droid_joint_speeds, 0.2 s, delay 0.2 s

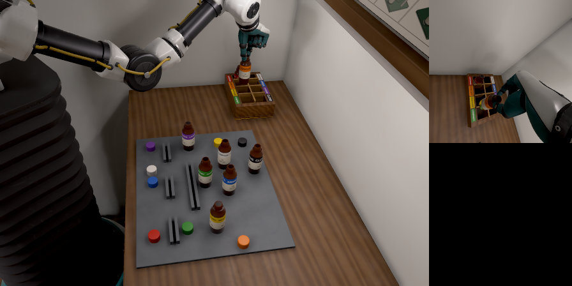R joints 50 13 70 22 -85 -17, 652 -304 209, 0 2 -100, 97 26 0, 7, tips 15 30 124, 16 60 126, 7 45 63, -10 43 56, -22 41 51. Torso joints 447. Base. Camera -144 -911 735, 55 50 -67, 70 -72 3

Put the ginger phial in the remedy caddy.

[0.07, -0.15, -0.39, -0.24, 0.35, 0.18, 1.00, 0.000, 0.000, 0.000, 0.000, 0.000, 0.000, 0.000, 0.000, 0.000, 0.000, 0.000, 0.000, 0.000, 0.000, 0.000, 0.000, 0.000, 0.000, 0.00]
